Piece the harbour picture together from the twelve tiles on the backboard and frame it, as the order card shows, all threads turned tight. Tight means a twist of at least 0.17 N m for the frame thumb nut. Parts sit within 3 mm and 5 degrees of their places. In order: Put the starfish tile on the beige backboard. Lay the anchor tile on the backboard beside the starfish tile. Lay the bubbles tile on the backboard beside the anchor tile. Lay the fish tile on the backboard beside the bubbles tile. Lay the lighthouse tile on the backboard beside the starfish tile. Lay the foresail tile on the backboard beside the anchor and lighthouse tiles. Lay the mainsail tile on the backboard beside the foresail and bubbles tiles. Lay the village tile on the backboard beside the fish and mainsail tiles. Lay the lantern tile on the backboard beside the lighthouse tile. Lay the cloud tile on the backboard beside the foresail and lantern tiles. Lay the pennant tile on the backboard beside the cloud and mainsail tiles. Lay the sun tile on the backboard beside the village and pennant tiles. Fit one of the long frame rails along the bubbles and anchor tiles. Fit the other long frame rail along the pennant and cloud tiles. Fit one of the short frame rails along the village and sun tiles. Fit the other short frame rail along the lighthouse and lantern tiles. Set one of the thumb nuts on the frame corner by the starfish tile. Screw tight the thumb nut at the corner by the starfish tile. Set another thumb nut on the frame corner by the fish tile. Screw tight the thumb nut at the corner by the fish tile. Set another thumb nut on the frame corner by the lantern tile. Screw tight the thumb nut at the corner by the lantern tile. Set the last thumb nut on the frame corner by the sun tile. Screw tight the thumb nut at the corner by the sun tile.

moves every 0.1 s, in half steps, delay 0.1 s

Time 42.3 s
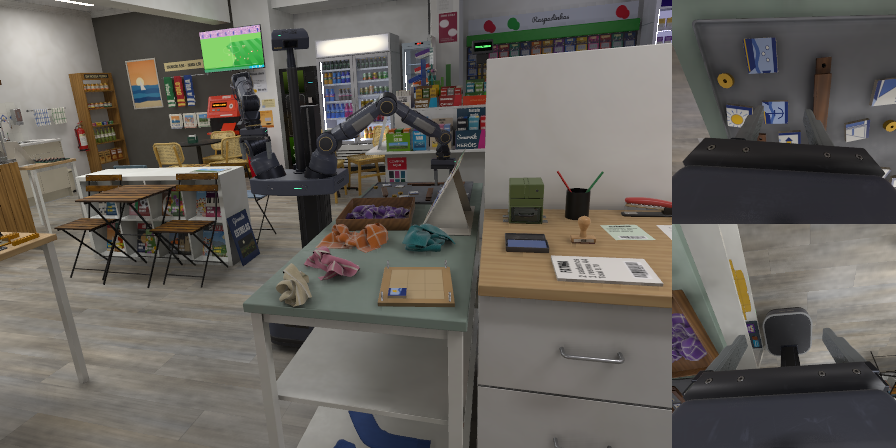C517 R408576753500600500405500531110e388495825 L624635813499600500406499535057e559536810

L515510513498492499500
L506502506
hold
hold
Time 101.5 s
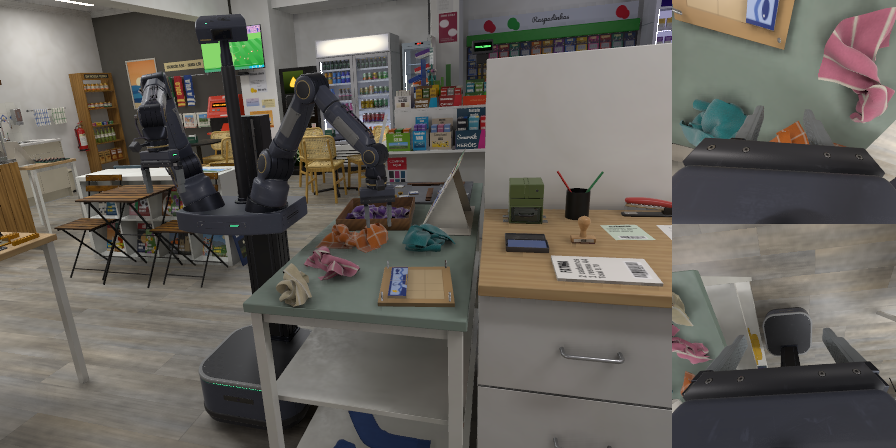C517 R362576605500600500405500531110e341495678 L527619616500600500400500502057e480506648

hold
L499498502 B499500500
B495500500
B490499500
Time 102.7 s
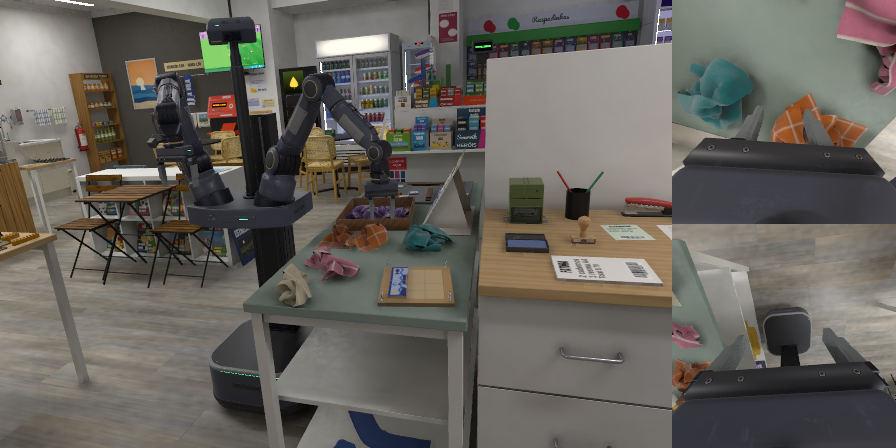C517 R368576630500600500405500531110e347495703 L533619641500600500400500502057e486506674

B446496500
B443495500
B439495500
B437495500
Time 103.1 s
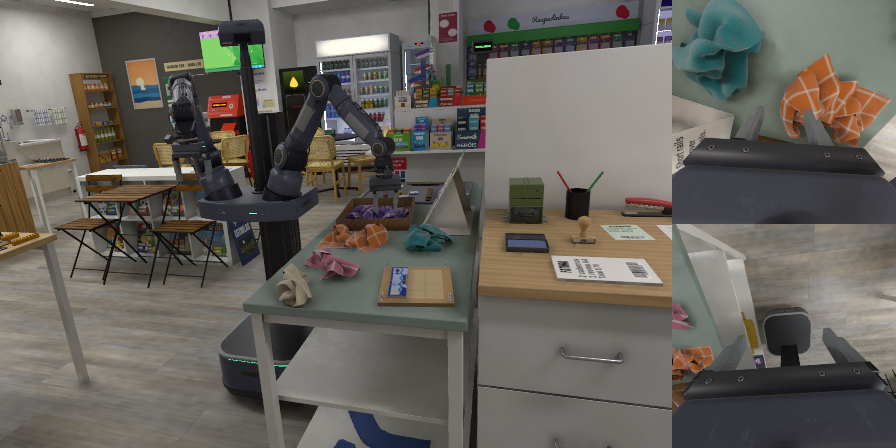C517 R373576654500600500405500531110e353495726 L538619664500600500400500502057e491506697

B433495500
B432494500
B428494500
B427494500
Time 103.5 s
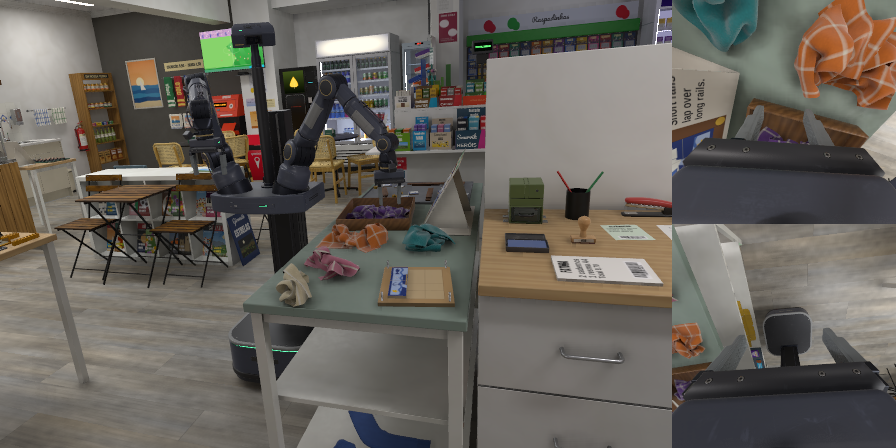C517 R380576682500600500405500531110e359495755 L545619693500600500400500502057e498506725

B426494500
B424494500
B425494499
B423494499
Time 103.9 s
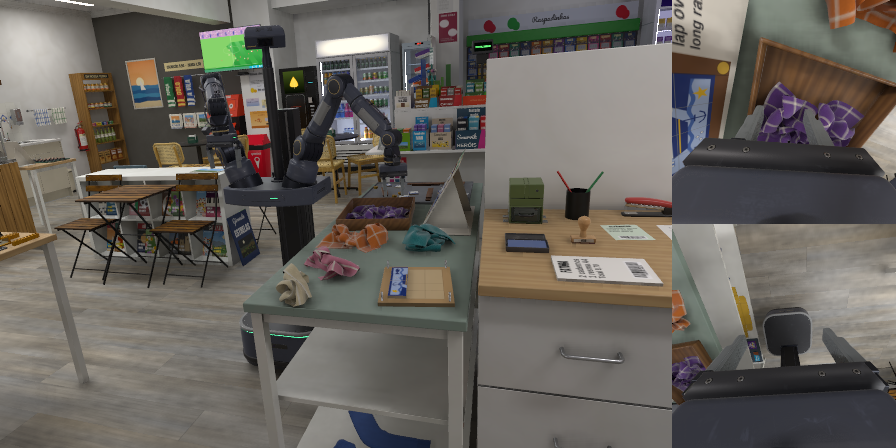C517 R387576713500600500405500531110e367495786 L553619724500600500400500502057e505506756

B424494500
B423494501
B426494500
B426494500
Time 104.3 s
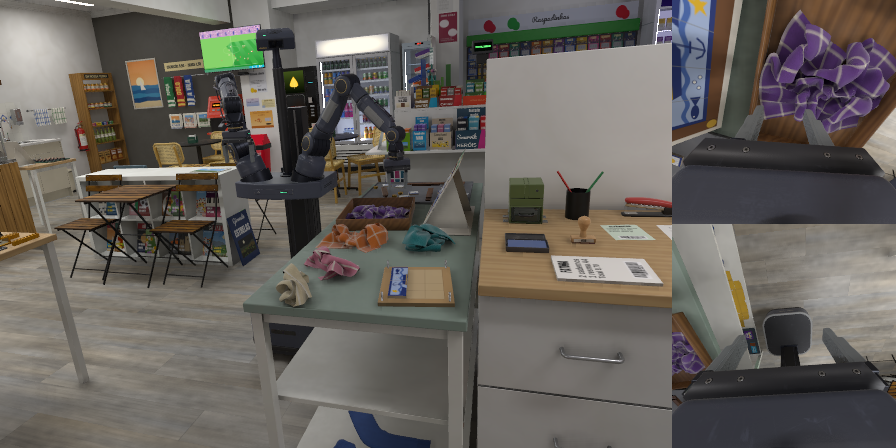C517 R395576745500600500405500531110e374495817 L560619755500600500400500502057e513506788

B428494500
B429494500
B434494500
B435494500
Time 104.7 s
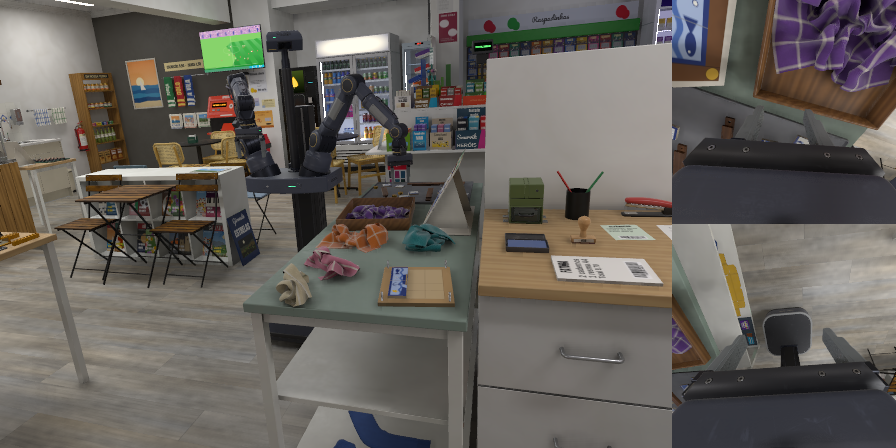C517 R402576774500600500405500531110e381495847 L567619785500600500400500502057e520506817

B439495500
B442496500
B446496500
B449496500
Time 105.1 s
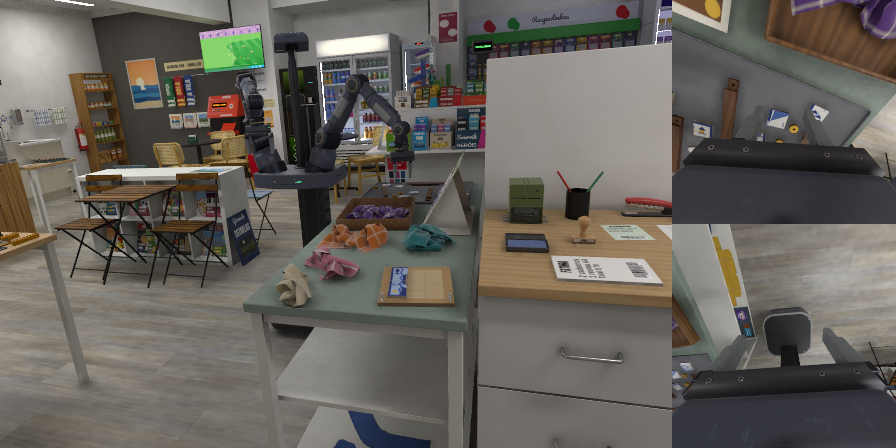C517 R407576798500600500405500531110e387495871 L573619809500600500400500502057e525506841

B452496500
B458496500
B462497500
B468498500
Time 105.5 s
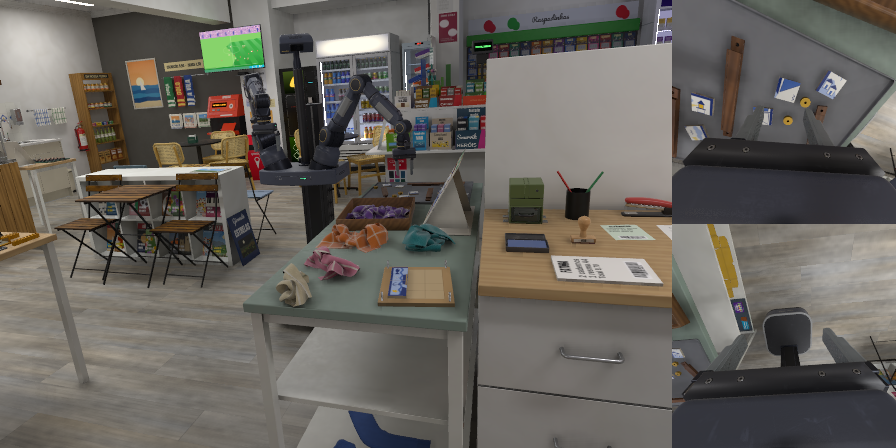C517 R411576817500600500405500531110e391495889 L577619827500600500400500502057e530506859

B472498499
B477498500
B483498500
B488499500
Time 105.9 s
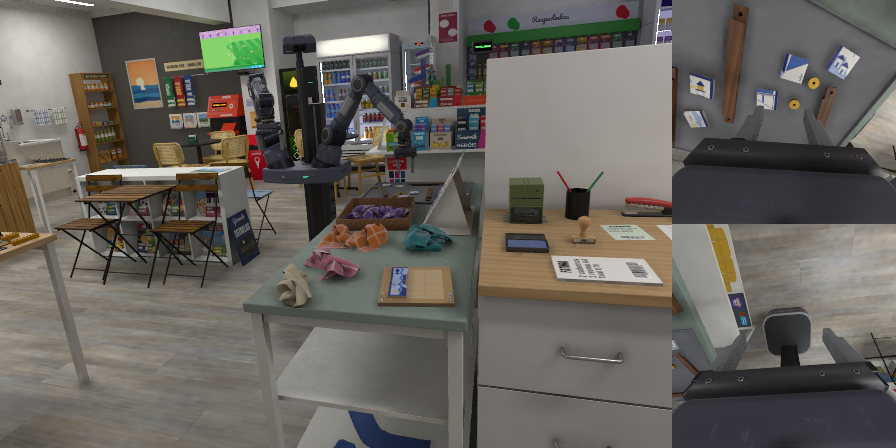C517 R414576826500600500405500531110e393495897 L579619836500600500400500502057e532506867

B493499500
hold
hold
hold
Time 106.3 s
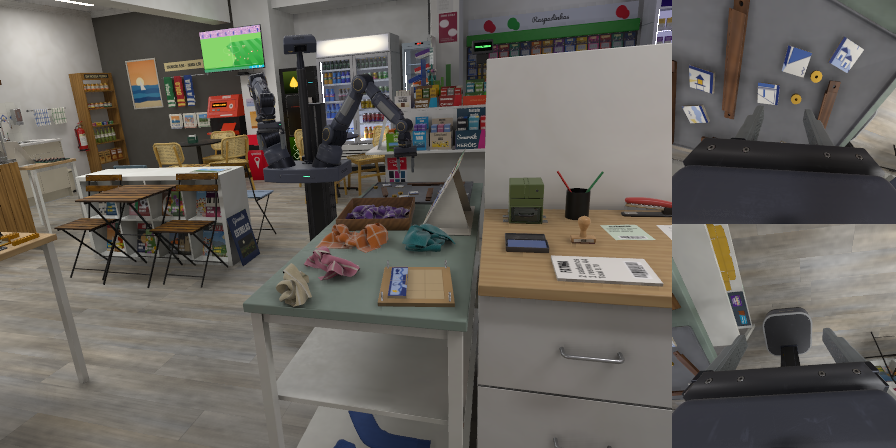C517 R414576828500600500405500531110e394495901 L580619839500600500400500502057e532506871

hold
hold
L497498508
L494498516
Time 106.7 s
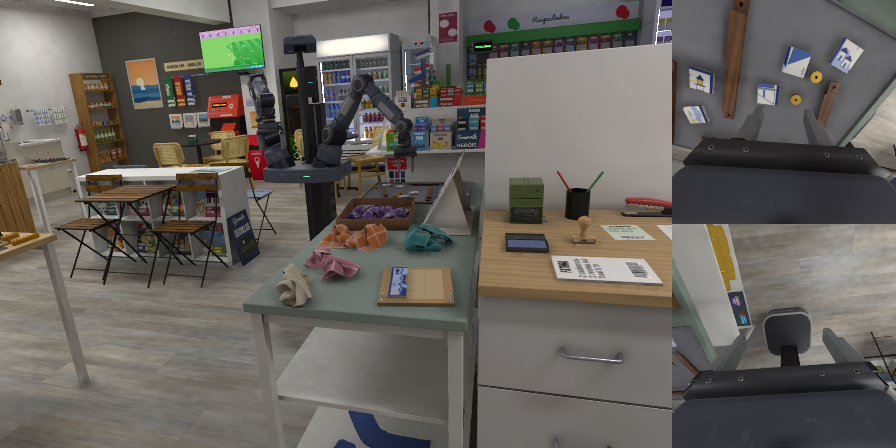C517 R414576828500600500405500531110e394495901 L579619839500600500400500502057e532506871

L488498535
L484500556
L475506580
L468512597
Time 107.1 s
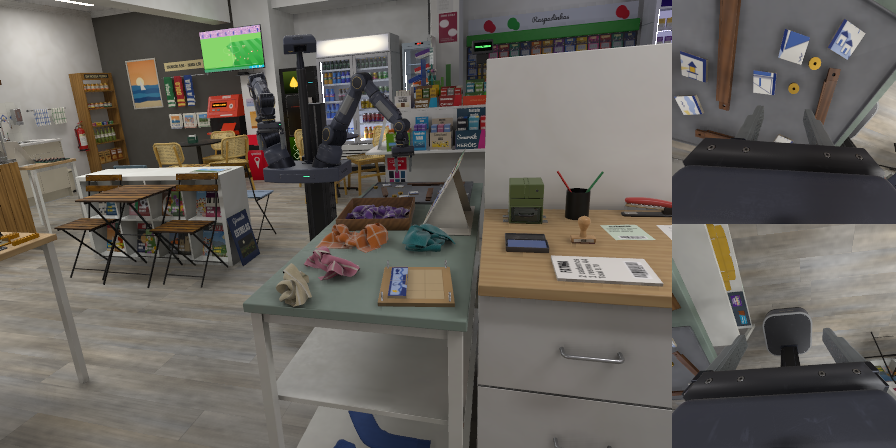C517 R414576828500600500405500531110e394495901 L576620849500600500400500502057e531503876

L465518609
L466522612
L466528607
L466536607
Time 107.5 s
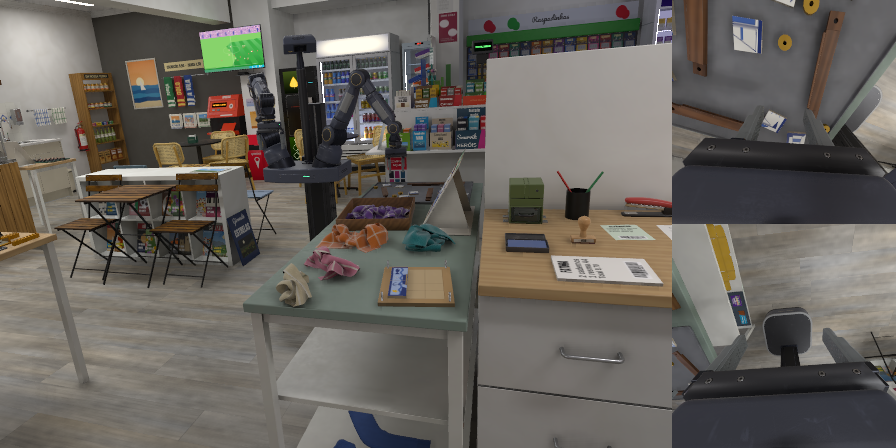C517 R414576828500600500405500531110e394495901 L570624869500600500400500502057e529500883

L466544607
L468546601
L471542589
L476534571500500500500
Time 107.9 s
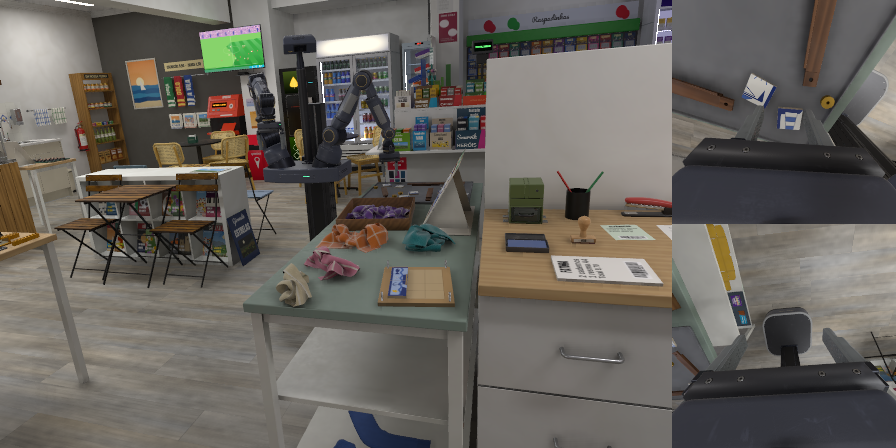C517 R414576828500600500405500531110e394495900 L563634893500600500400500501057e536502887

L487522544
L492510523
L496504509
hold
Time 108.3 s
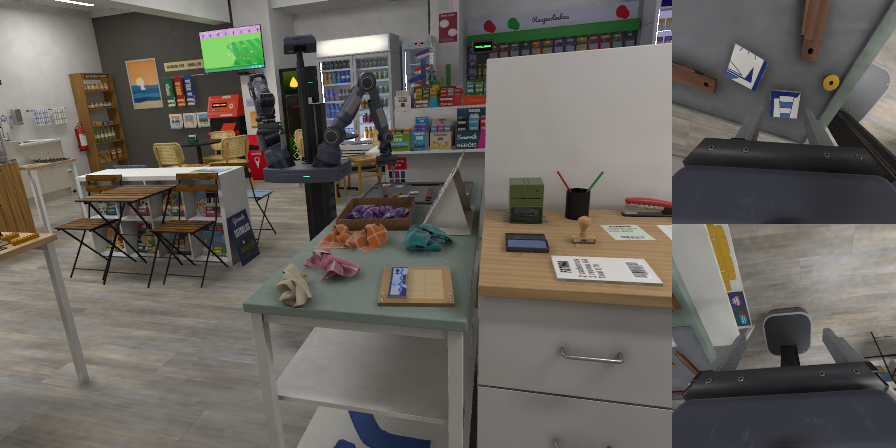C517 R414576828500600500405500531110e394495900 L561638899500600500400500502057e539504890

hold
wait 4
L498500503
L498504503
L498512503500498500500
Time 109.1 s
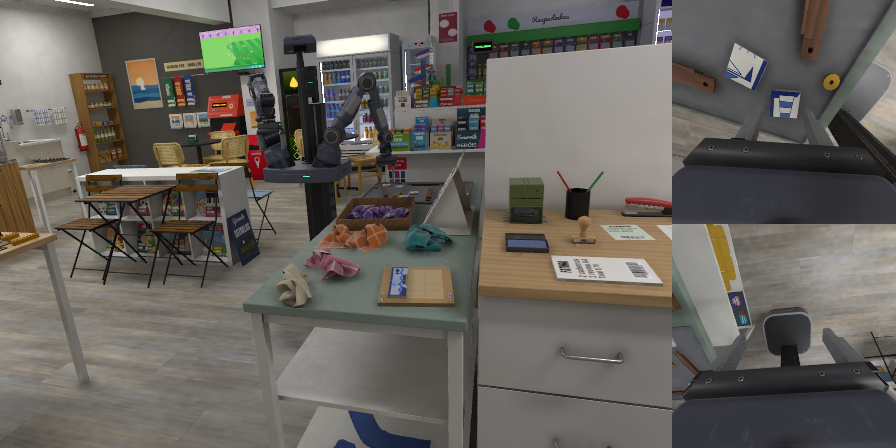C517 R414576828500600500405500531110e394495901 L561638899500600500400500502057e539504890

L499520504
L498528503
L498532503
L499528502
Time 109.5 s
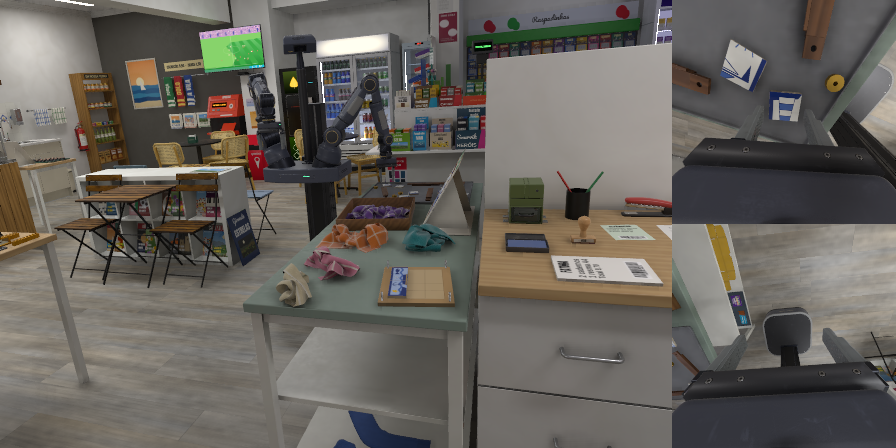C517 R414576828500600500405500531110e394495900 L560643900500600500400500501057e546509891

L499524502
L499516502
L499508502
hold
